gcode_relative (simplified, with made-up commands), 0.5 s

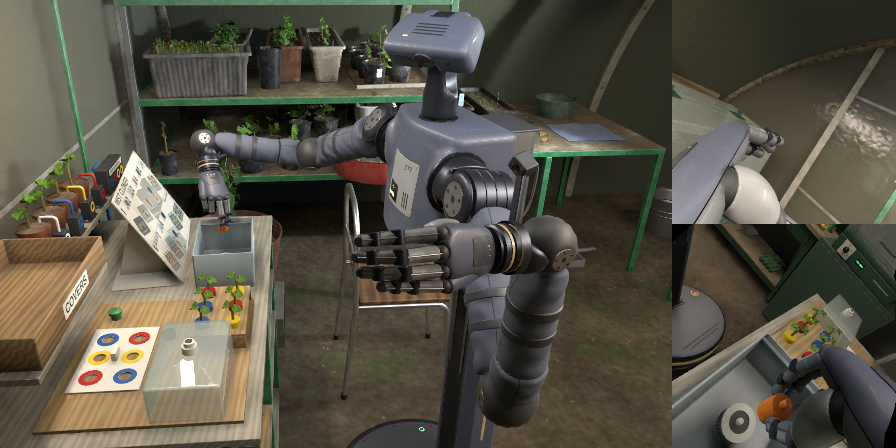R 478 -425 161, 0 0 -100, -11 99 0, 20, tips 15 29 124, 24 64 126, 6 64 126, -10 42 56, -22 42 51. L 360 487 530, 86 -49 -13, -50 -79 -36, 96, tips 15 12 123, 21 -106 124, 4 -106 125, -13 -107 122, -28 -104 102. Base. Camera 564 1028 828, -25 -87 -43, -96 27 0

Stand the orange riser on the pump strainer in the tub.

T1 G91 G1 X-0.1 Y-0.4 Z-23.8 A0.0 B0.0 C0.0 S4.8
